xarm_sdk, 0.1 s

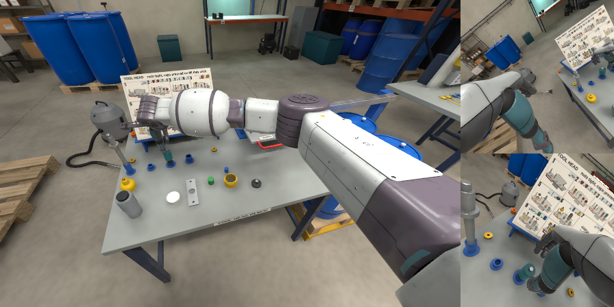R 866 128 136, -1 0 -100, 100 3 -1, 62, tips 21 17 153, 34 99 155, 9 100 155. L 635 544 433, 1 0 -100, -100 -1 -1, 119, tips 21 14 152, 30 -130 154, 6 -130 154. Base. Head -14 44. Camera 219 -20 646, 70 -18 -69, -24 -97 0
right.set_servo_cartesian([865.9, 128.1, 135.8, -179.5, -0.2, 91.7])
right.set_gripper_position(446)
right.move_thumb(21.2, 16.7, 153.4)
right.move_index(33.6, 99.4, 154.9)
right.move_middle(8.5, 99.7, 154.9)
left.set_servo_cartesian([635.5, 544.1, 433.5, -179.7, -0.1, -89.6])
left.set_gripper_position(850)
left.move_thumb(21.4, 13.5, 151.9)
left.move_index(29.9, -129.6, 153.6)
left.move_middle(5.8, -130.1, 154.5)
base.move(0.0, 0.0, 0.0)
head.move(-14.1, 43.9)

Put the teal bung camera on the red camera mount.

right.set_servo_cartesian([865.9, 128.2, 131.9, -179.5, -0.2, 91.7])
right.set_gripper_position(432)
right.move_thumb(21.2, 19.6, 153.4)
right.move_index(33.6, 97.5, 154.9)
right.move_middle(9.0, 97.8, 154.9)
